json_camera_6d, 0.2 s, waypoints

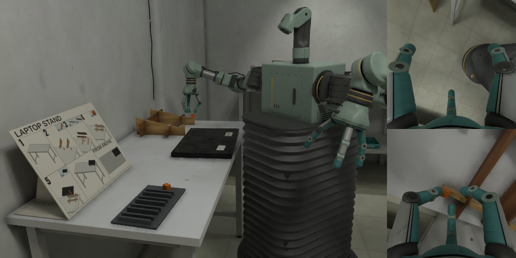R -18 -108 1923, -2 100 9, -97 -5 25, 40, tips 0 -28 147, 24 15 147, -24 14 147. L 378 72 890, -30 93 23, -63 -37 68, 142, tips 0 82 147, 70 -41 147, -71 -41 146. Base. Camera 1245, -5 -96 -27
{"right": {"position": [-0.018, -0.108, 1.923], "rotation": [-0.255, 0.084, -0.963, -0.967, -0.047, 0.252], "gripper": 0.040, "thumb": [0.000, -0.028, 0.147], "index": [0.024, 0.015, 0.147], "middle": [-0.024, 0.014, 0.147]}, "left": {"position": [0.378, 0.072, 0.890], "rotation": [-0.719, -0.059, -0.693, -0.629, -0.368, 0.684], "gripper": 0.142, "thumb": [0.000, 0.082, 0.147], "index": [0.070, -0.041, 0.147], "middle": [-0.071, -0.041, 0.146]}, "base": [0.000, 0.000, 0.000]}

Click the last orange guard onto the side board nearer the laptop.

{"right": {"position": [-0.043, -0.106, 1.867], "rotation": [-0.292, 0.083, -0.953, -0.956, -0.057, 0.288], "gripper": 0.040, "thumb": [0.000, -0.027, 0.147], "index": [0.024, 0.015, 0.146], "middle": [-0.024, 0.014, 0.147]}, "left": {"position": [0.378, 0.073, 0.890], "rotation": [-0.719, -0.058, -0.693, -0.629, -0.369, 0.684], "gripper": 0.142, "thumb": [0.000, 0.082, 0.147], "index": [0.071, -0.041, 0.147], "middle": [-0.071, -0.041, 0.146]}, "base": [0.000, 0.000, 0.000]}
